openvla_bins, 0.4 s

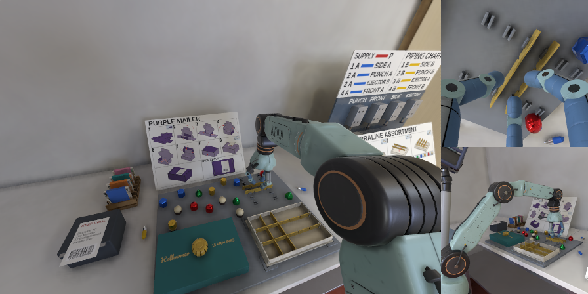R 160 143 642, 0 87 50, -30 -48 83, 28, tips 0 -22 147, 19 11 147, -19 11 146. Base. Camera 1367, 0 -86 -51

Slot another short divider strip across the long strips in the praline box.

128 141 133 129 129 129 18 128 134 128 123 125 128 132 125 128 128 128 128
